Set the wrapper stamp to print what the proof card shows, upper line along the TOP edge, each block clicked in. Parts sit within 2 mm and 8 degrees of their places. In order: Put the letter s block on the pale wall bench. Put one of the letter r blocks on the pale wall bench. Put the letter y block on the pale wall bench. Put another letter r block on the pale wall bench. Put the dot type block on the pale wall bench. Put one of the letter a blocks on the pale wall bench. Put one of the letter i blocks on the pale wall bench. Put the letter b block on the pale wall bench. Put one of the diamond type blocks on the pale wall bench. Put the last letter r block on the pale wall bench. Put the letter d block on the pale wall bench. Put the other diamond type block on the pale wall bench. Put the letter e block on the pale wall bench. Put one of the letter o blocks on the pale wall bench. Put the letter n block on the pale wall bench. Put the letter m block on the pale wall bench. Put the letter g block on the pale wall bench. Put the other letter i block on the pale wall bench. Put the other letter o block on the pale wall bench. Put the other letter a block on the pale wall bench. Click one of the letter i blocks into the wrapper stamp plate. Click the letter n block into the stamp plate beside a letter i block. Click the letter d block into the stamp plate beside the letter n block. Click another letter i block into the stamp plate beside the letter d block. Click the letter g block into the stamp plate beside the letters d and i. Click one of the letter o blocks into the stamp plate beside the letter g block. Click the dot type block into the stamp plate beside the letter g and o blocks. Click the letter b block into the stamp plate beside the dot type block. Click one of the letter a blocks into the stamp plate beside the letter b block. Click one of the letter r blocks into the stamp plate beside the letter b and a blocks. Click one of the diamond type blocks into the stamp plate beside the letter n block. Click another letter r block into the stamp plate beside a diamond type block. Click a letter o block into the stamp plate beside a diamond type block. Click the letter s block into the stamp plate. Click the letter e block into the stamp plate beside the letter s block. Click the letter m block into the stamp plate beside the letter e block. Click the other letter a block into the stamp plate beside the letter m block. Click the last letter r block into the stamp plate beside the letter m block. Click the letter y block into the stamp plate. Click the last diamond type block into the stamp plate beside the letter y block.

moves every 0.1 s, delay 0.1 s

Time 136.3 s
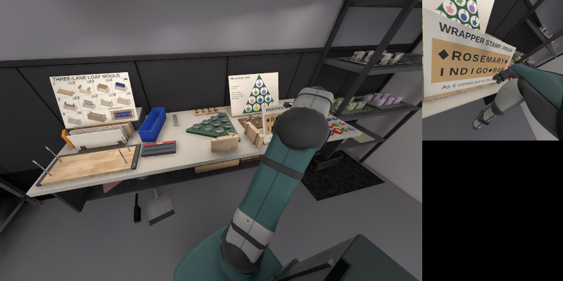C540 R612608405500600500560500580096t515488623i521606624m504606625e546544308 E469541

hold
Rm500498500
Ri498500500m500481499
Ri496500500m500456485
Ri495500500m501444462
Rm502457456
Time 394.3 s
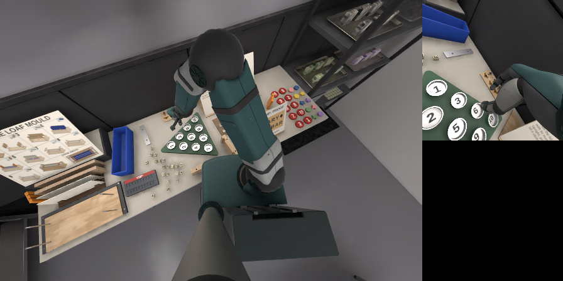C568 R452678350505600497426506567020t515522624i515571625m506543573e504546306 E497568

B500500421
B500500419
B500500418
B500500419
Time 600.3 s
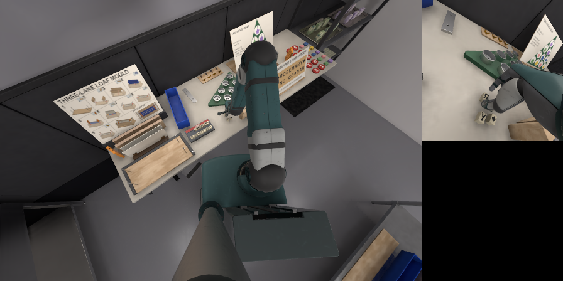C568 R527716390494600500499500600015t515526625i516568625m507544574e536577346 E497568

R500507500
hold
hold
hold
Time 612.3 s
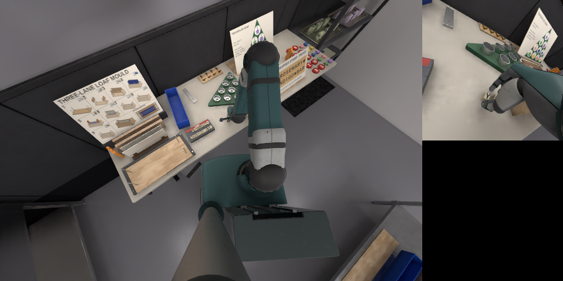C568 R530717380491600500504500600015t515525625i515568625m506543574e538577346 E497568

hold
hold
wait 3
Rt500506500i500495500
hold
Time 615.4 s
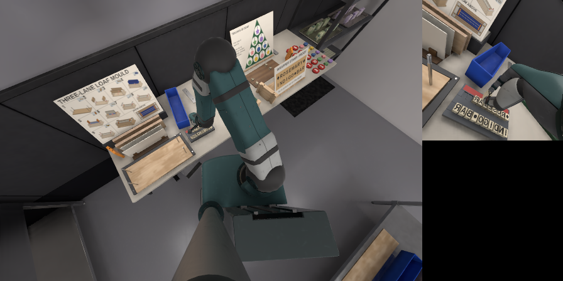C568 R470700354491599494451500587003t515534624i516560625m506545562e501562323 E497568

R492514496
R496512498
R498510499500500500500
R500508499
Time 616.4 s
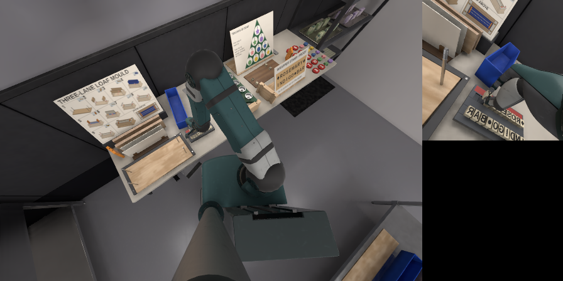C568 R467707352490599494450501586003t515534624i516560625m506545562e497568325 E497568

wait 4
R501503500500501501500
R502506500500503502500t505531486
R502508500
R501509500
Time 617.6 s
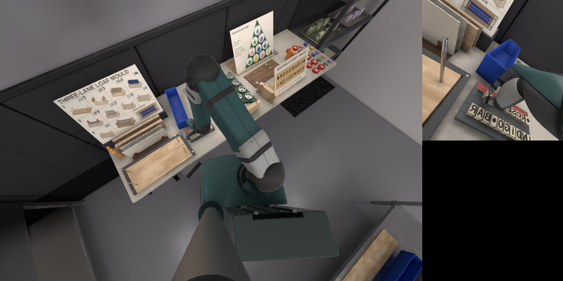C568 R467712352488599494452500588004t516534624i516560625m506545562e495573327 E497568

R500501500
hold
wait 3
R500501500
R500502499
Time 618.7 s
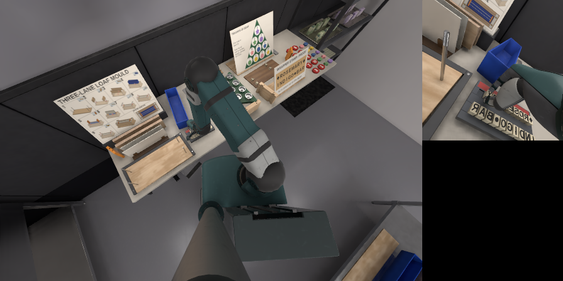C568 R467714353487599494452499588003t516534624i516560625m506545562e494575328 E497568

R500510500
hold
hold
hold
R500506499
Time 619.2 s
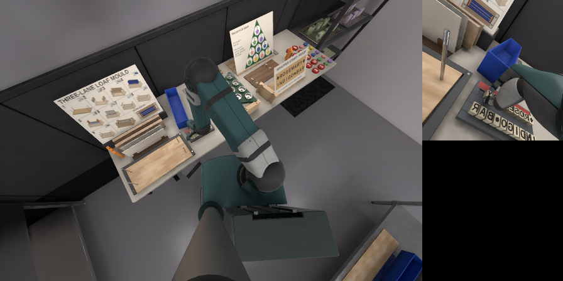C568 R467714353487599494452499588003t516534624i516560625m506545562e494575328 E497568

R500502499
R500500500
R500499500
hold
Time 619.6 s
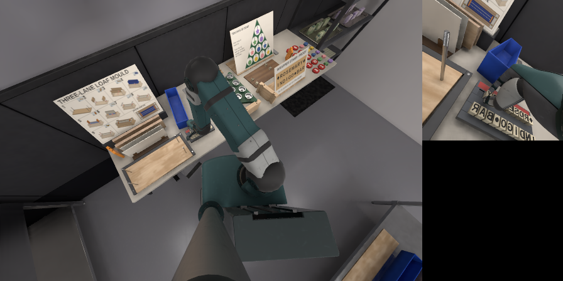C568 R467714352488599494452499588004t516534624i516560625m506545562e495574328 E497568

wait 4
Rt501516494i502484494
Rt500501500i500499500
Rt500498500i500502500
Rt500496500i500504500
Rt500493500i500507500m500500502
Rt500493500i500508500m500497504
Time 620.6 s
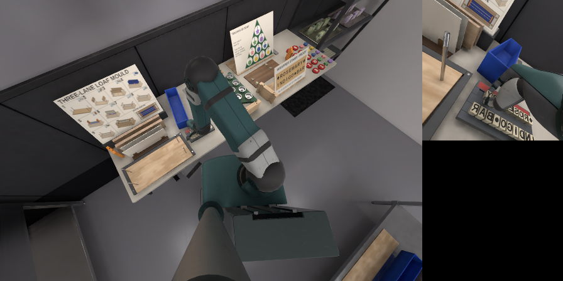C568 R467714352488599494452500588010t516529624i516564625m506545563e495574328 E497568

Rt500496500i500504500m500499507
Rm500500506
R501494500m500500506
R501484499m500500505
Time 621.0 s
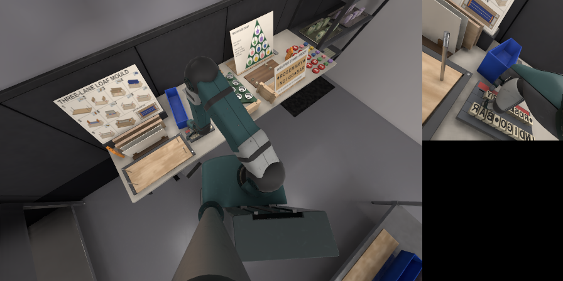C568 R467713352488599494452500588015t515526624i516569625m506543569e495573327 E497568

R505474501500501500500
R512467505500503500500
R525470511500506500500
R539481516500510500500
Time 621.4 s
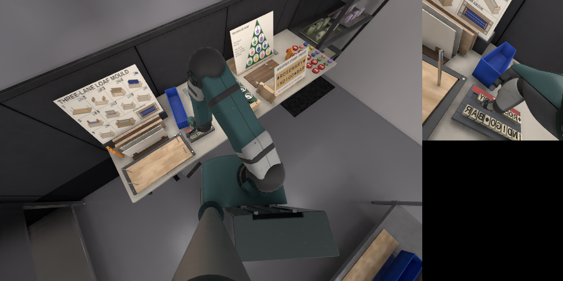C568 R471702354487599495455499589016t515525624i516569625m506543573e502562324 E497568

R547491519500512499500m500500501
R549497521500513499500
R550500522500513499500
R552502522500514499500
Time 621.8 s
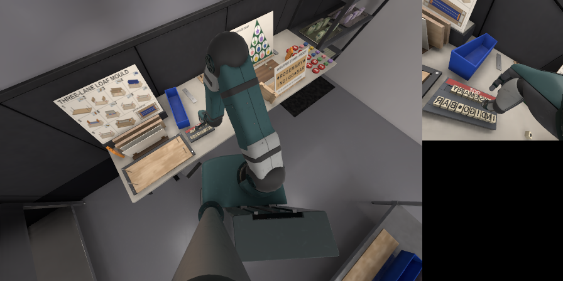C568 R490698362487599497472500596016t515525624i516569625m506543574e515559329 E497568

R553502521500514499500
R552503521500513499500
R552504522500513499500
R552505522500513499500
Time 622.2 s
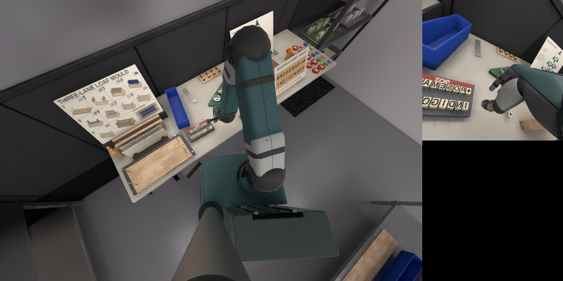C568 R511699371488599499492500600016t515525624i516569625m506543574e528560334 E497568

R550506520500512499500
R544509517500510499500
R535512514500508499500
R526514510501506499500
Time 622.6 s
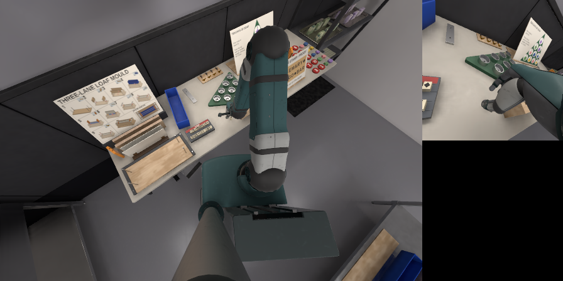C568 R531703381488599501510501600016t515525624i516569625m506543574e539564339 E497568

R517514505
R510513503500502500500
R505511501
R503509501
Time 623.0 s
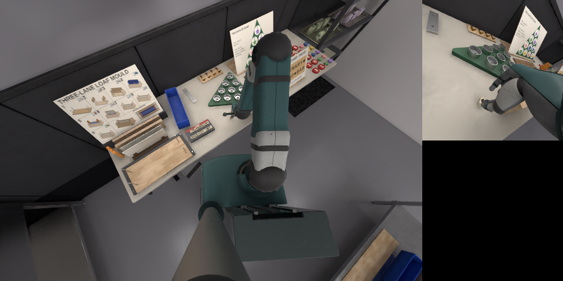C568 R536708382489599501514500599016t515525624i516569625m506543574e542569342 E497568

R502506501
hold
hold
hold
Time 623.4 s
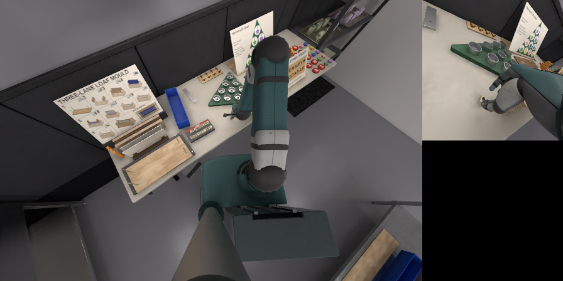C568 R537710382489599501514500599016t515525624i516569625m506543574e543571343 E497568

R500500500500500500500
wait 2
R500506499
R500513499
R500514500
R500512500
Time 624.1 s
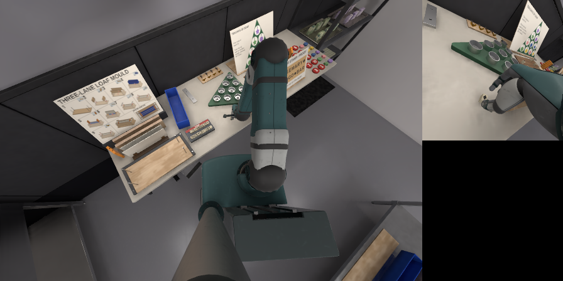C568 R537714382489599501514500599016t515525624i516569625m506543574e543575345 E497568

R500509500
R500506500
R500503500
hold
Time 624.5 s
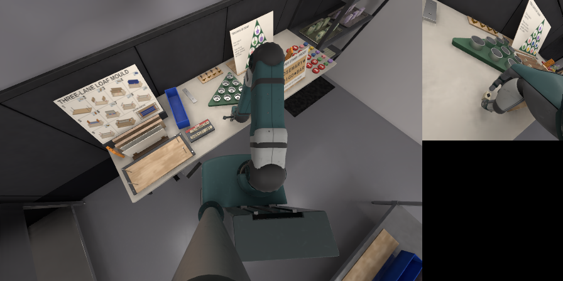C568 R537717382489599501514500599016t515525624i516569625m506543574e542578346 E497568

hold
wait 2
Rt500505500i500495500
hold
Ri500495500
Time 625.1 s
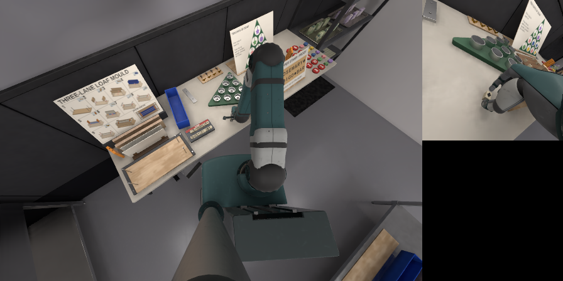C568 R537717382489599501514500599011t516528624i516566626m506543574e542578346 E497568

Rt500504500i500495500
Rt500504500i500495500
Ri500495500
Rt500504499i501494498
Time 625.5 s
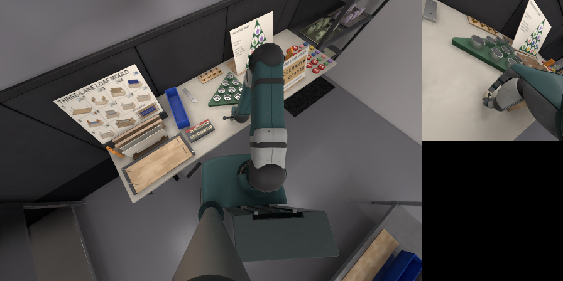C568 R537717382489599501514500599006t516531625i516562626m506543574e542578346 E497568

Rt501516494i503483493m500500498
R500501500t503528488i505473487m500500497
Rt503531486i505471486
R500494500m500500497
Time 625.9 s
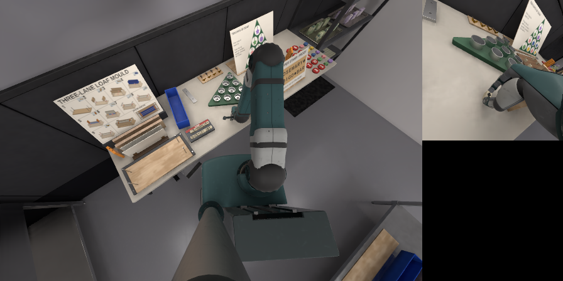C568 R537718382489599501514500599003t516533624i516559625m506543572e542578346 E497568

R500484500m500500497
R496474498500499500500m500500497
R489466495500497500500m500500497
R477468491500495500500
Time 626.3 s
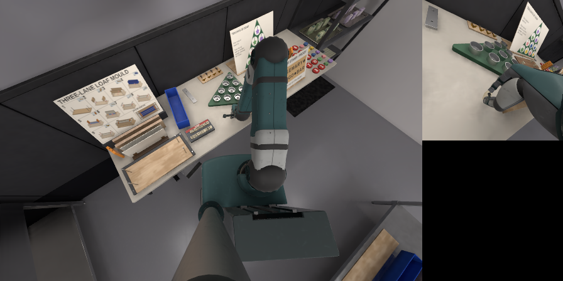C568 R533705381489599501511500599003t515534624i516560625m507543568e541568341 E497568

R464476485500492501500m500500497
R455485482500489501500
R451491481499488501500i505470485m500500497
R450494480499488501500
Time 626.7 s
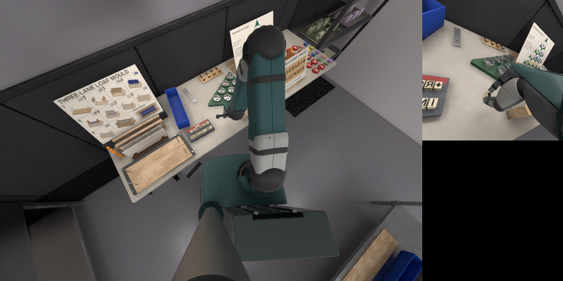C568 R515699373488599499495500600003t515534624i516560625m507543565e530560335 E497568

R449495479500487501500
R448496479500487501500t504529487m500501498
R449497479499488502500
R448497479499488502500
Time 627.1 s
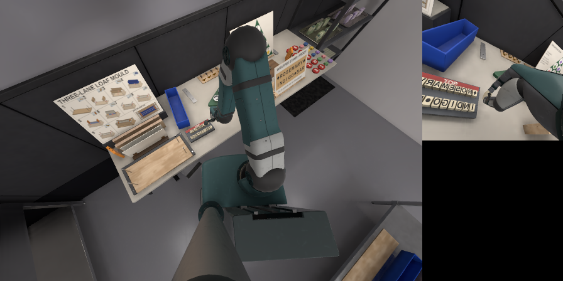C568 R494697364487599496476501597003t516534624i516560625m507544563e517558330 E497568

R448497479499487501500
R449499479499487501500
R451501479499488501500
R456505481499490501500
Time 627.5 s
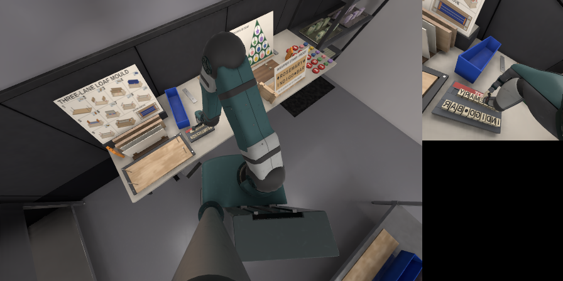C568 R473697355488599493458502591004t516534624i516560625m507544563e505558323 E497568

R464510485500492501500
R475514489500495501500
R485515493500497501500
R492514496
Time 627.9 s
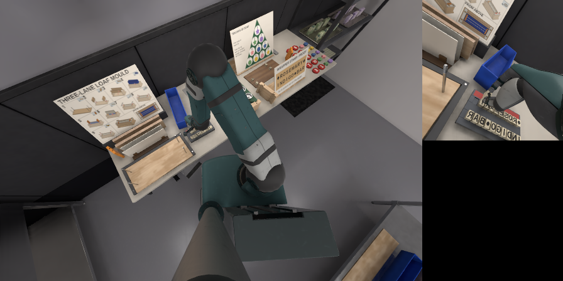C568 R465703351487599491452501588004t516534624i516560625m507544563e497564322 E497568

R497512498
R499509499
R499507500
R500504500
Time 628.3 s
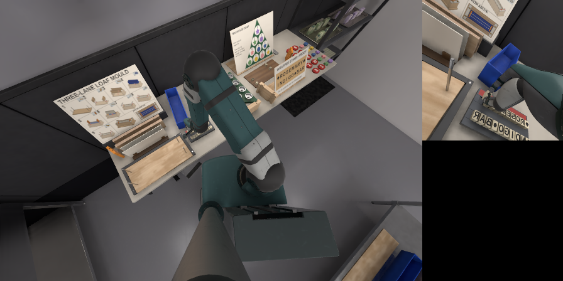C568 R464707351487599491452501587004t516534624i516560625m507544563e495568323 E497568

R500502500500500500500
hold
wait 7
R501502499500501501500
R502505498500502502500
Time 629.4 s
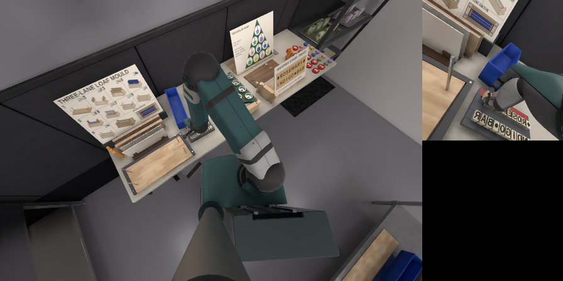C568 R464708351486599491452501588004t516534624i516560625m507544563e495569324 E497568

R502508499500502502500
R500509500
R500508500
R500506500
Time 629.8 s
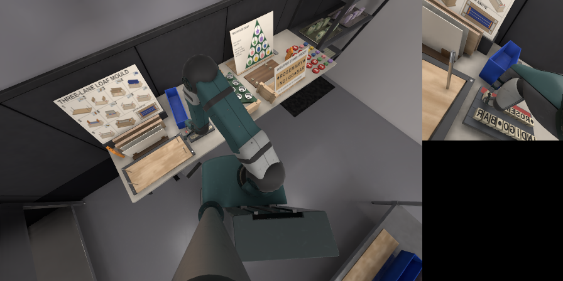C568 R464711350484598492454500589004t516534624i516560625m507544563e494572325 E497568

R501505500
R501503500
R500501500
R500501500
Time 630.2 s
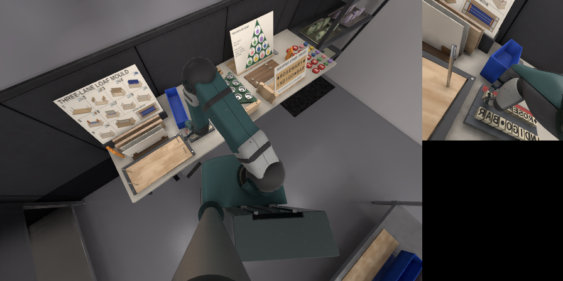C568 R464713350484598492454500589003t516534624i516560625m507544563e493574326 E497568

hold
hold
hold
R500500500
R499502499
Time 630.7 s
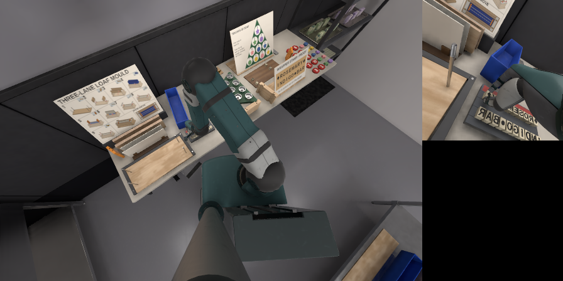C568 R464713350484598492454500589004t516534624i516560625m507544563e493574326 E497568

R499504499
R500506500
R500507500
R500509500
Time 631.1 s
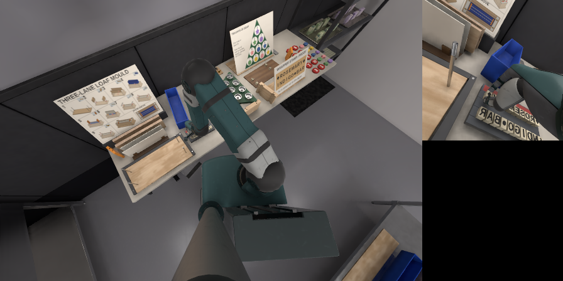C568 R463714351484598492454500589004t516533624i516560625m507544563e492575327 E497568

R500509500
R500509499
hold
hold
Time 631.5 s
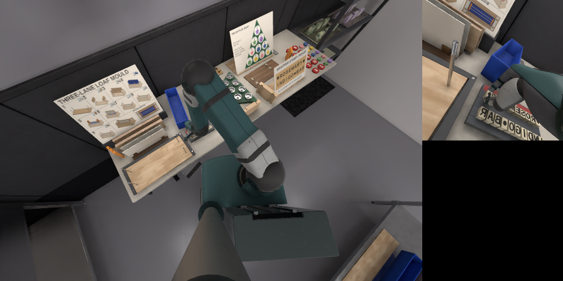C568 R463714351484598492454499589004t516533624i516559625m507544563e492576327 E497568

R501505499
R501502499
R500500500
R500499499
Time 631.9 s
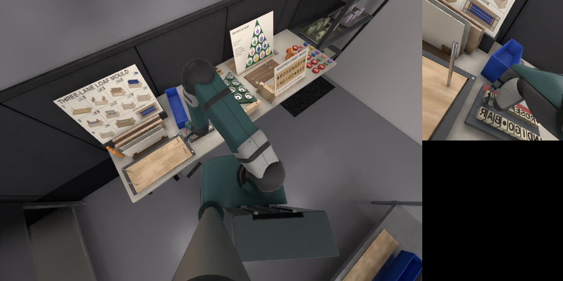C568 R464714350484598492453500589004t516533624i516560625m507544563e493575326 E497568

R500499499
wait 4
Rt501515495i502484494
Rt500501500i500499500
Rt500498500i500502500
Rt500496500i500504500
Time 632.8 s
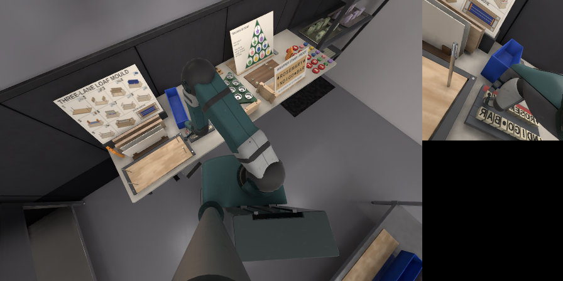C568 R464714350484598492453500589007t515531624i516562626m507544563e493574326 E497568

Rt500493500i500506500m500500502
Ri500507500m500497504
Ri500504500m500499509
Rt500499500i499501500m500500508
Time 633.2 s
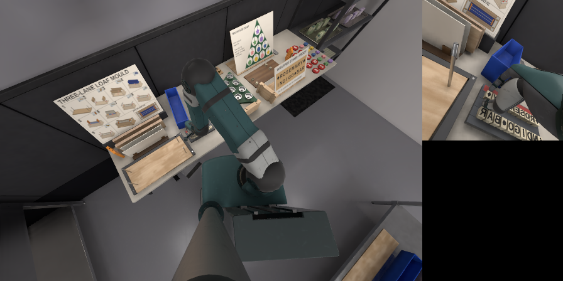C568 R464714350484598492453500589014t515526624i516569625m507542569e493574326 E497568

R501495500m500501506
R501487500t500499501
R500482500m499500502
R500482500
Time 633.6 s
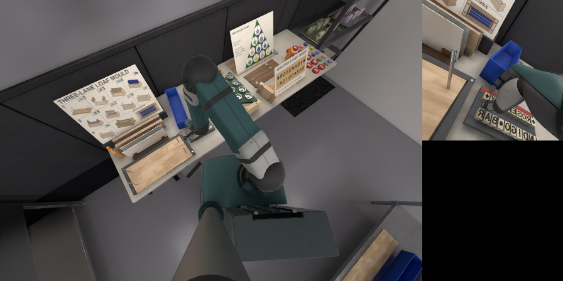C568 R464708350484598492454500589016t515525625i515568625m506543573e494570324 E497568

R500487500
R500494500
hold
hold
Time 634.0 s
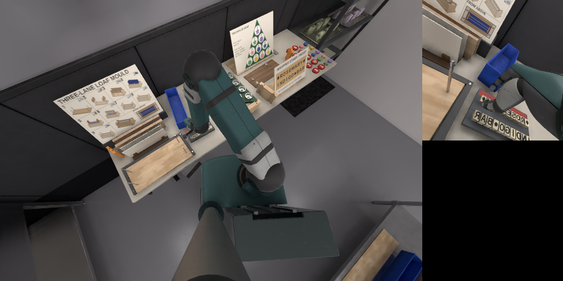C568 R464705350484598492454500589016t515525625i515568626m506543574e496567323 E497568

hold
R500491500t500489500i500511500
R501480501t500484500i500516500
R507471505499500497500
R513467511498500495500
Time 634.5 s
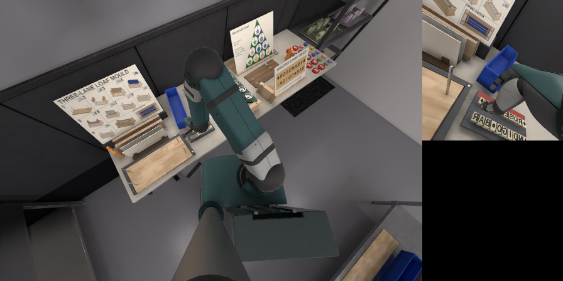C568 R465698351486599491454501589035t515512625i515582626m506543574e500560320 E497568

R520467519496501493500
R526469524494502490500
R529471527493502490500
R530474528493501490500
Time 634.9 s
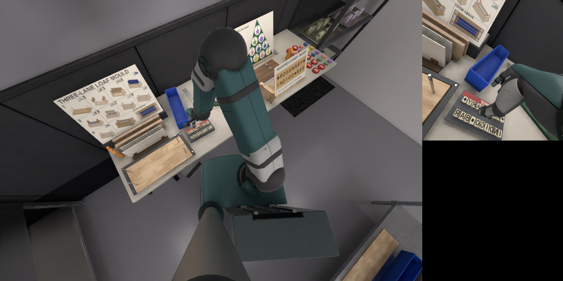C568 R475684360498599484457513589040t515509625i515584625m506543574e511548315 E497568

R528479526493501491500
R524485523494501493500
R520489519495500494500
R516492515496500495500
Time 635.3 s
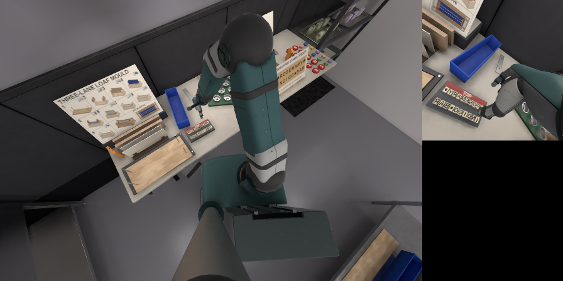C568 R485677369509597475460526588040t515509625i515584625m506543574e518545316 E497568

R513495511497500497500
R510498508497500498500
R508498507498500498500
R506499505498500499500
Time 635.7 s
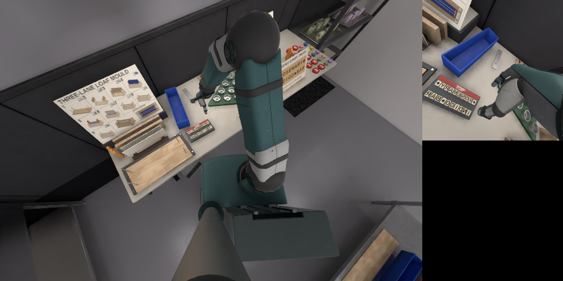C568 R489675373512595472461531587040t515509625i515584625m506543574e520545317 E497568

R503499503499500499500
hold
hold
hold
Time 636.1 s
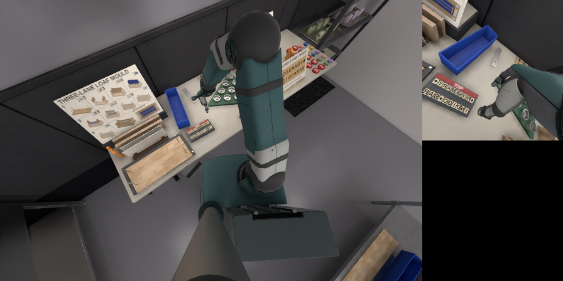C568 R490675374513595470461533586040t515509625i515584625m506543574e521546318 E497568

hold
hold
hold
hold
